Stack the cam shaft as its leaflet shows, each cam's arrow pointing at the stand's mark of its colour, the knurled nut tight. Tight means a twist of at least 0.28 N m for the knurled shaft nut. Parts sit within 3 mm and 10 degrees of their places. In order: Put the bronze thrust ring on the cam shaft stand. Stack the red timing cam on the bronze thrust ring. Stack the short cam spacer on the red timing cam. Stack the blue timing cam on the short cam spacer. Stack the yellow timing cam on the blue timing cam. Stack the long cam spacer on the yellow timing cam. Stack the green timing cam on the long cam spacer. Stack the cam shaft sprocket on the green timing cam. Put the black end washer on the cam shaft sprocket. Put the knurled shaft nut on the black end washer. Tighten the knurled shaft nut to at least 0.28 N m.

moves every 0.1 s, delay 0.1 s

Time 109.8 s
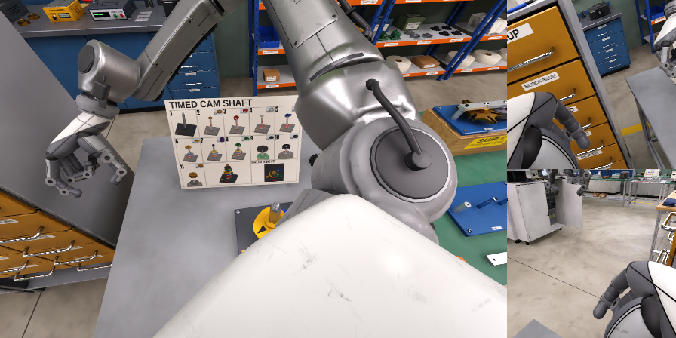C553 R418587303525582449410500457033t514516625i516585626m507547580r489543571e501509368 L368561238521597508536500407034t514484625i516414626m507453580r489456571e401501131 E450553

hold
hold
hold
hold
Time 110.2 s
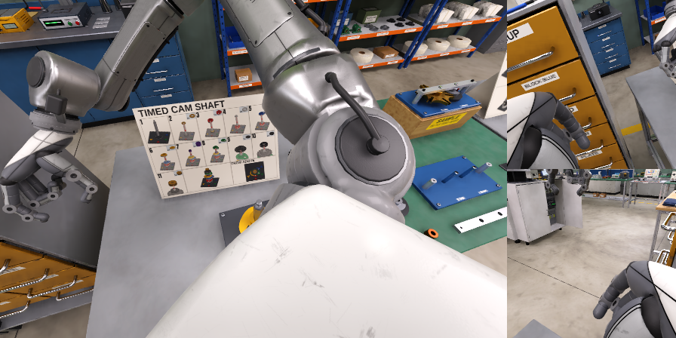C553 R412587295529582451414500449033t514516625i516585626m507547580r489543571e488509367 L368561225521597510545500411034t514484625i516414626m507453580r489456571e412501122 E445553

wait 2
R506497512t500501499
R510494524501501501500t500504499i501496499m500500499
R515490538501503501500t500501499i500499499m500500501
R518488546501503501500t500502500i500497499m501500500
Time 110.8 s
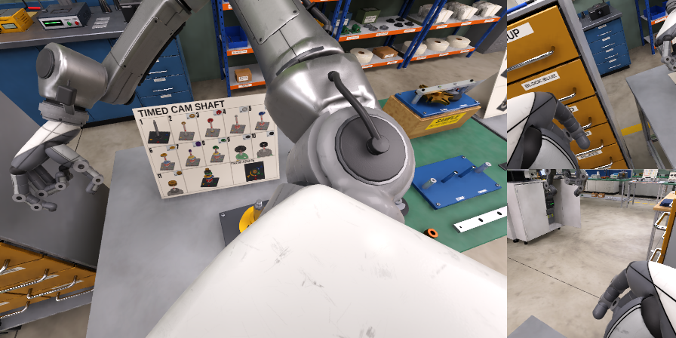C553 R414585301528583452414500450030t514518624i517583626m507547580r489543571e493509369 L368561225521597510545500411034t514484625i516414626m507453580r489456571e412501122 E445553

R519487551502502501500t500506499i501494499m500500497r500501498
R519488551502502500500t500499499i500501499m499500500r500500501
R519488551502503500500t500499500i500500499m500500501r500500501
R519489551502502501500t500497499i500503499m500500502
